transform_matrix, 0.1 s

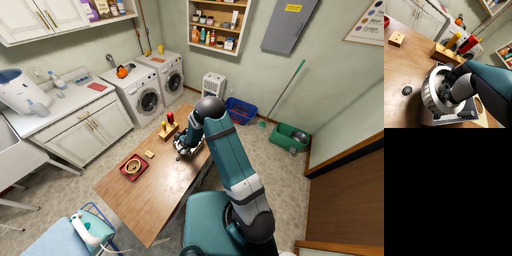R 506 267 134, 0 0 -100, 87 48 0, 14, tips 16 34 123, 25 63 125, 5 62 125. Base. Camera 16 178 955, 63 4 -78, 6 -100 0
matrix: -0.485 0.875 -0.003 0.506 0.875 0.485 0.002 0.267 0.003 -0.001 -1.000 0.134; gripper: 0.014; thumb: 0.016 0.034 0.123; index: 0.025 0.063 0.125; middle: 0.005 0.062 0.125
base: 0.000 0.000 0.000

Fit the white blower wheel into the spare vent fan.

matrix: -0.431 0.903 -0.003 0.553 0.903 0.431 0.002 0.251 0.003 -0.002 -1.000 0.134; gripper: 0.001; thumb: 0.017 0.054 0.116; index: 0.022 0.052 0.122; middle: 0.005 0.051 0.120
